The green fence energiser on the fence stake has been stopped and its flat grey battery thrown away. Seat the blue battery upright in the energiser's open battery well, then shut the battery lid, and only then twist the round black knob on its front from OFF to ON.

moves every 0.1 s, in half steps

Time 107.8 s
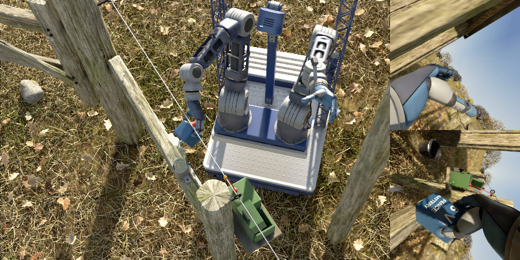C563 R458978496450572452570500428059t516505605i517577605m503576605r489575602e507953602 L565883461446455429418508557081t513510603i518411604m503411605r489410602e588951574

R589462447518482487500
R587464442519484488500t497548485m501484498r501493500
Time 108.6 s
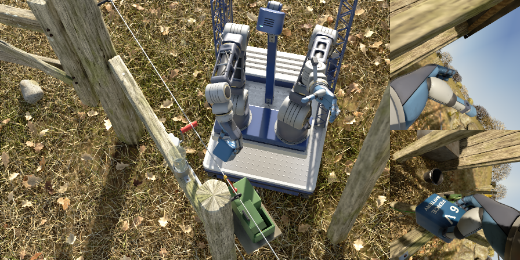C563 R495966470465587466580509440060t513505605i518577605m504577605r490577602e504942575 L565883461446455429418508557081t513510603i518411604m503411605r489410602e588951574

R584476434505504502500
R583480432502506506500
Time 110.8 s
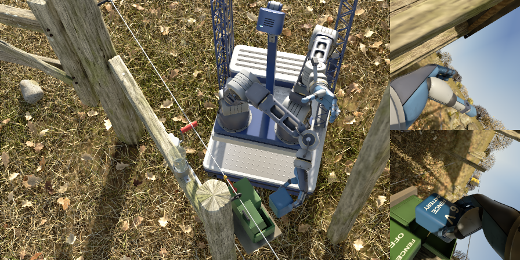C563 R543973421423545455550500414060t513505605i518577605m504577605r490577602e509947523 L565883461446455429418508557081t513510603i518411604m503411605r489410602e588951574

R483494494
R467494485499500503500
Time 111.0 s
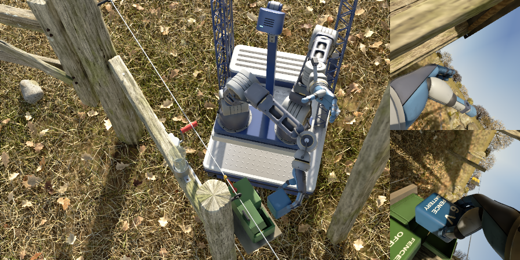C563 R540973420423545455550500414060t513505605i518577605m504577605r490577602e509947523 L565883461446455429418508557081t513510603i518411604m503411605r489410602e588951574

R457494476500498504500
R451494472500498504500
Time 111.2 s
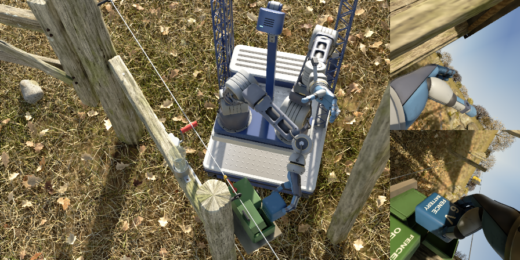C563 R537973417423544455551501414060t513505605i518577605m504577605r490577602e507947523 L565883461446455429418508557081t513510603i518411604m503411605r489410602e588951574

R451494473
R453496477499500503500
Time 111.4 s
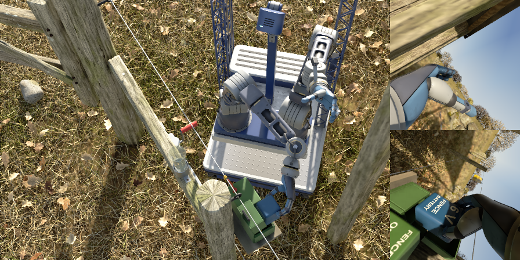C563 R530973414422544454551501414060t513505605i518577605m504577605r490577602e506947523 L565883461446455429418508557081t513510603i518411604m503411605r489410602e588951574

R457498478
R463502482
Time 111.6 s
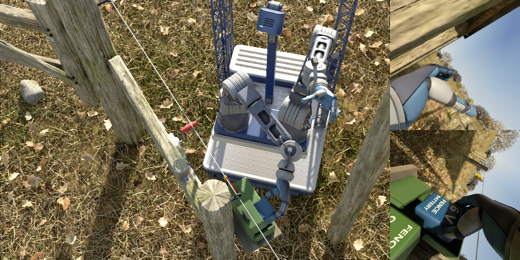C563 R526973412422543454551502414060t513505605i518577605m504577605r490577602e505947523 L565883461446455429418508557081t513510603i518411604m503411605r489410602e588951574

R474508488
R485514495
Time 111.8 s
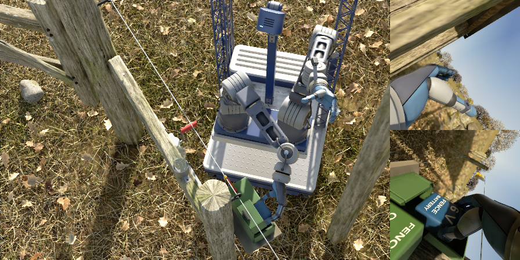C563 R523974410422543454551502414060t513505605i518577605m504577605r490577602e504947522 L565883461446455429418508557081t513510603i518411604m503411605r489410602e588951574

R496518500
R501522502
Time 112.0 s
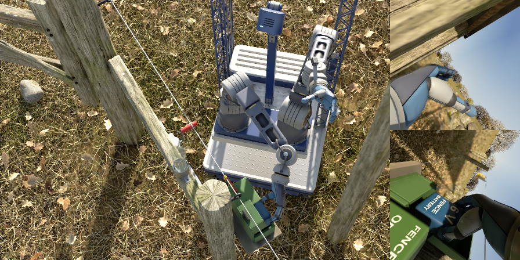C563 R522977409422543454551502414060t513505605i518577605m504577605r490577602e504947522 L565883461446455429418508557081t513510603i518411604m503411605r489410602e588951574

R501522504
R501526502
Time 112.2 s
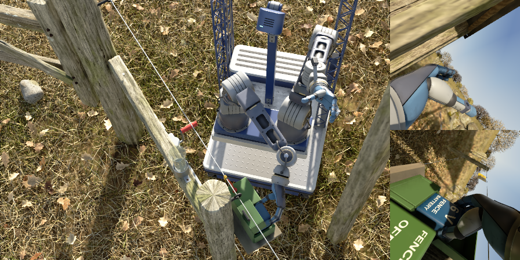C563 R522980409422543454551502414060t513505605i518577605m504577605r490577602e504947522 L565883461446455429418508557081t513510603i518411604m503411605r489410602e588951574

R501528502
R501532504
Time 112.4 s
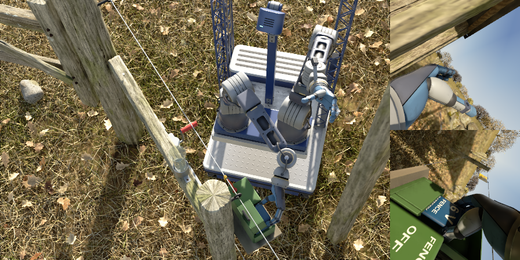C563 R523983409422543455551502414060t513505605i518577605m504577605r490577602e504947521 L565883461446455429418508557081t513510603i518411604m503411605r489410602e588951574

R501530504
R501528502
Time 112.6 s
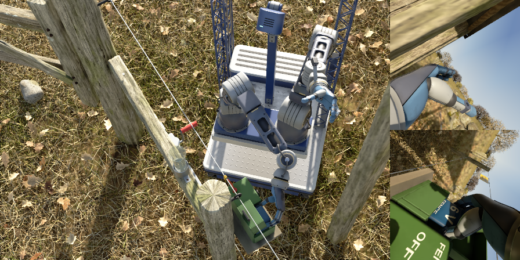C563 R523988409422543454551502414060t513505605i518577605m504577605r490577602e504947521 L565883461446455429418508557081t513510603i518411604m503411605r489410602e588951574

R501520502
R501514502
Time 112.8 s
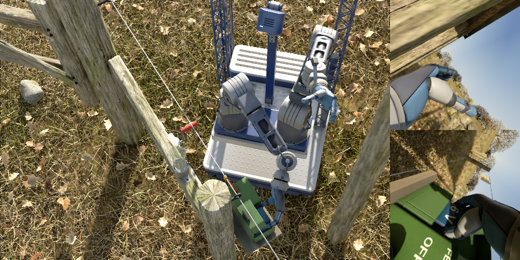C563 R523990409422543454551501414060t513505605i518577605m504577605r490577602e504948520 L565883461446455429418508557081t513510603i518411604m503411605r489410602e588951574

R501512504
R500508504
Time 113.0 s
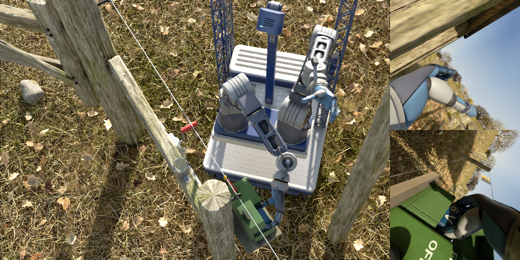C563 R523992409422543454551502414060t513505605i518577605m504577605r490577602e504948520 L565883461446455429418508557081t513510603i518411604m503411605r489410602e588951574

R499502503
hold
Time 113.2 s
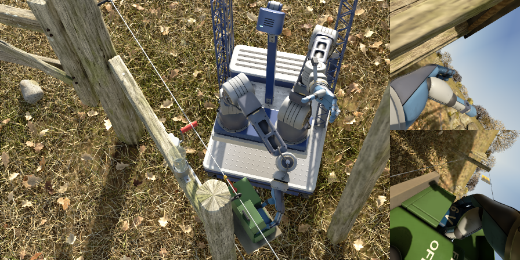C563 R522992409422543454551501414060t512505605i518576605m504577605r490577602e504948520 L565883461446455429418508557081t513510603i518411604m503411605r489410602e588951574

hold
hold
R503500501t500528496i500483500m500490499r501496500
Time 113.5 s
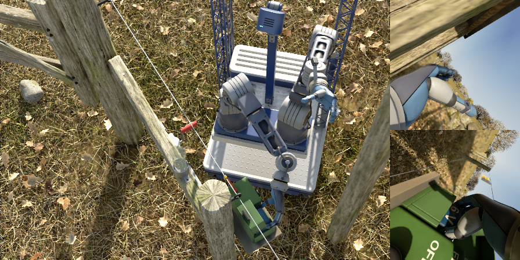C563 R522992409422543454551501414060t512504605i517576605m503577605r489577602e504948520 L565883461446455429418508557081t513510603i518411604m503411605r489410602e588951574

R504498499t500503500i500498500m500499500r500499500
R504498499502500499500t500498500i500502500m500502500r500502500
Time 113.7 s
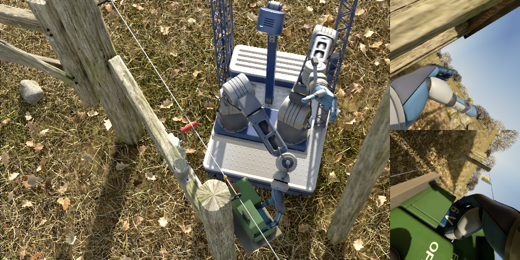C563 R523992409422543454551501414062t512502604i518577605m503577605r490577602e504948519 L565883461446455429418508557081t513510603i518411604m503411605r489410602e588951574

R506496500t500497500i500504500m500504500r500504500
R517492506500500500500t500490499i500509500m500510500r500510500
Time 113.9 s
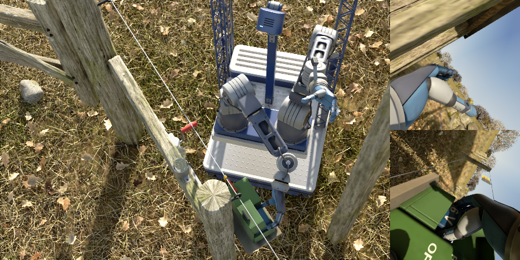C563 R524992409422544455551502414068t512499604i518580605m503580606r489580603e504948519 L565883461446455429418508557081t513510603i518411604m503411605r489410602e588951574

R530486517499500498500t500487498i500511499m500511500r500511500
R540478521499502496500t500492499i500505500m500505500r500506500
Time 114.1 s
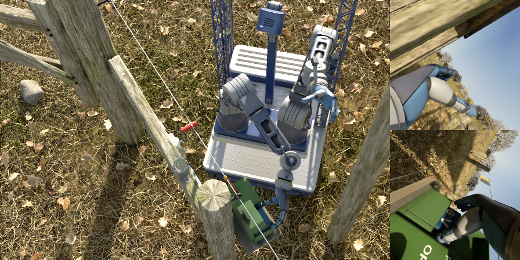C563 R527990411423544455551501414081t512494604i518588605m503587606r489588603e505948519 L565883461446455429418508557081t513510603i518411604m503411605r489410602e588951574

R543466522499504496500i500499500m500499499r500499499
R531442514501502497500t500497500i500497501
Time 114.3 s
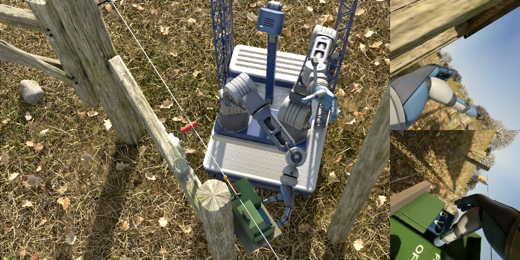C563 R532986413423545456550500413081t512490603i518586605m503586605r489586602e507948520 L565883461446455429418508557081t513510603i518411604m503411605r489410602e588951574

R517418504501500497500t500501501m500499500e496500501
R507402497t500503501
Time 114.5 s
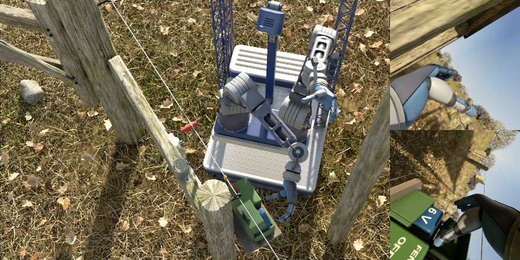C563 R533977413423546456550500413081t512491604i518586605m503585605r490585602e507948520 L565883461446455429418508557081t513510603i518411604m503411605r489410602e588951574

R500394494
R489396487499500498500
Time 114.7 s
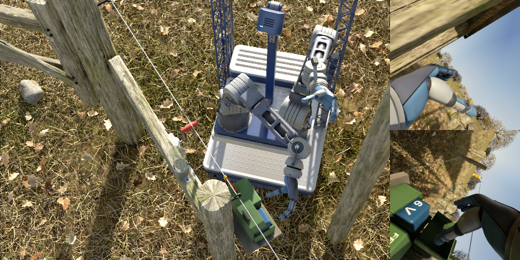C563 R533965412423546456550500413080t512493604i518585605m503586605r490585602e507948519 L565883461446455429418508557081t513510603i518411604m503411605r489410602e588951574

R473406478501500497500
R449432468
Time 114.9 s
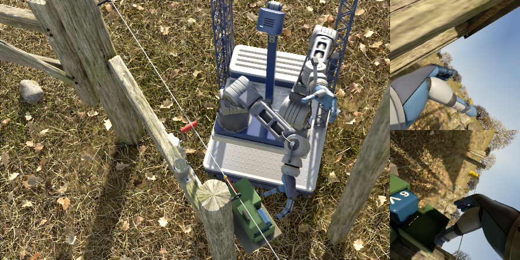C563 R529956409424548456550500413080t512493604i518585606m503586605r490585602e507949517 L565883461446455429418508557081t513510603i518411604m503411605r489410602e588951574

R429462460501500497500
R425486460
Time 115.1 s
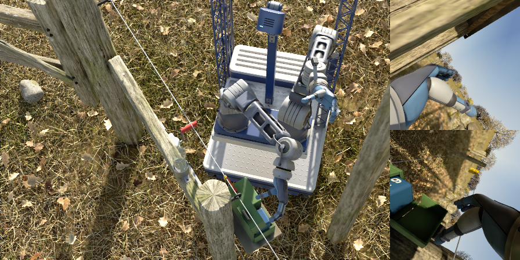C563 R521954404424549457550500413080t512493604i518585606m503586605r490585602e505951514 L565883461446455429418508557081t513510603i518411604m503411605r489410602e588951574

R433500463
R439510468499500498500
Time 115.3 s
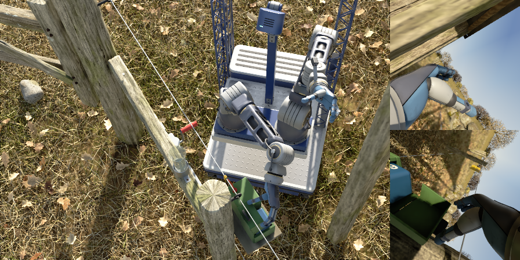C563 R514954400424549456550500413080t512493604i518585606m503586605r490585602e502951513 L565883461446455429418508557081t513510603i518411604m503411605r489410602e588951574

R444514470501500497500
R455518476
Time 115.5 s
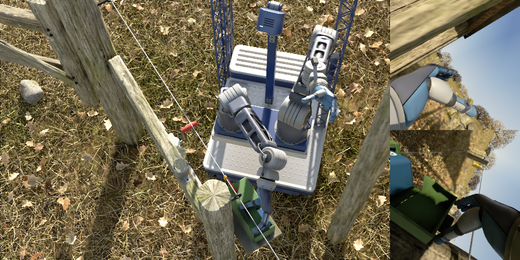C563 R509956397425550457550500413080t512493604i518585606m503586605r490585602e500952511 L565883461446455429418508557081t513510603i518411604m503411605r489410602e588951574

R471518485
R491514499
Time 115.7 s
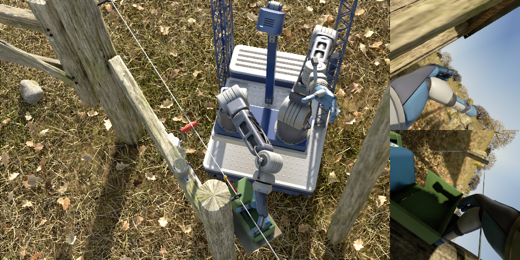C563 R506958395425550457550500413081t512492604i518585606m503586605r490585602e499953510 L565883461446455429418508557081t513510603i518411604m503411605r489410602e588951574

R509512507
R528510517502500495500t501502501
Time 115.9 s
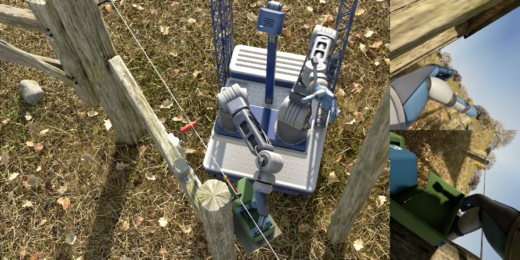C563 R507959396425550457550500413081t508492604i518585606m503586605r490585602e499952511 L565883461446455429418508557081t513510603i518411604m503411605r489410602e588951574

R544510526505500490500t504502501
R554518531507500485500t507502501
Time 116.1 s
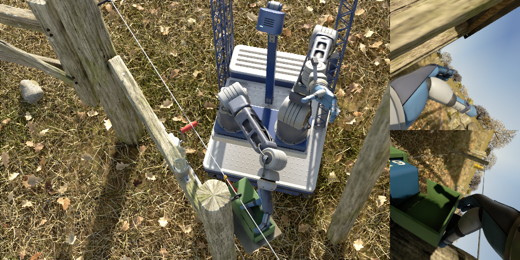C563 R512960399427554458550500413081t504492603i518585606m503586605r490585602e500951512 L565883461446455429418508557081t513510603i518411604m503411605r489410602e588951574

R557526532512500481500t511502502
R549536528514502475500t514503502
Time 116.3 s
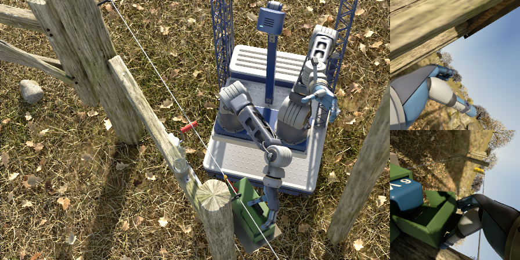C563 R518963403431561461550501413081t503492603i518585606m503586605r490585602e501951513 L565883461446455429418508557081t513510603i518411604m503411605r489410602e588951574

R543544524517502470500t517504503
R535544519516500468500t514505502
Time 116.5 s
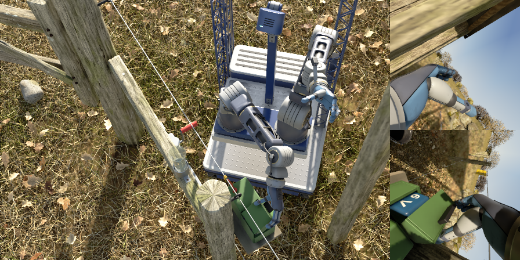C563 R523969405438571465550501413079t516494605i518585606m503586605r490585602e501951513 L565883461446455429418508557081t513510603i518411604m503411605r489410602e588952574

R525536516516500468500t507503501
R518534513515500473500e480504493
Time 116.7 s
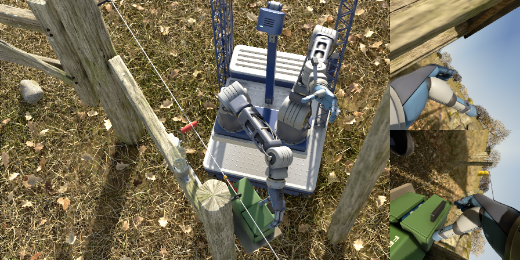C563 R525973406446579470550500413077t520496605i518585606m503586605r490585602e500951513 L565883461446455429418508557081t513510603i518411604m503411605r489410602e588951574

R514534510513500478500t501500500
R509534507507500485500t499499500
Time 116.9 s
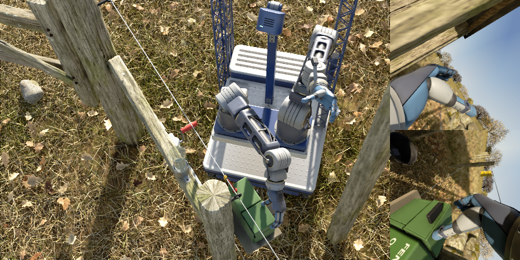C563 R527977407452584473550500413077t520496605i518585606m503586605r490585602e498952512 L565883461446455429418508557081t513510603i518411604m503411605r489410602e588951574

R506534504505500490500t497499500
R501536504503500492500t498499500
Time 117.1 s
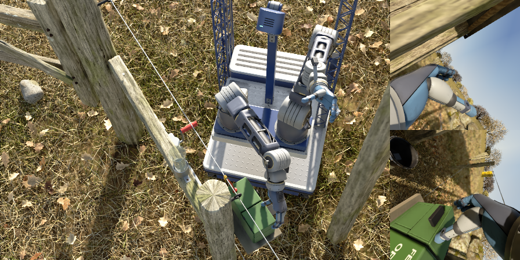C563 R528979408455585474550500413079t511493604i518585606m503586605r490585602e497951512 L565883461446455429418508557081t513510603i518411604m503411605r489410602e588951574

R496544501504500494500t501500500
R493548498502500495500t507501501
